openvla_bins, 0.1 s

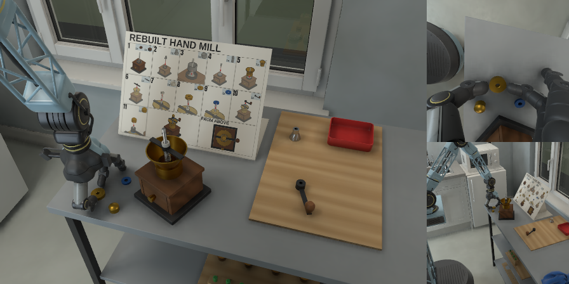R -294 130 1016, 4 70 72, 18 -71 68, 34, tips 0 -30 158, 30 97 175, 0 27 161, -30 97 175. Base. Camera 769, -3 -75 -66

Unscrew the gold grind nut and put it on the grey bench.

128 127 127 126 128 129 61 128 128 128 128 128 128 128 128 128 128 128 128 128 128 128
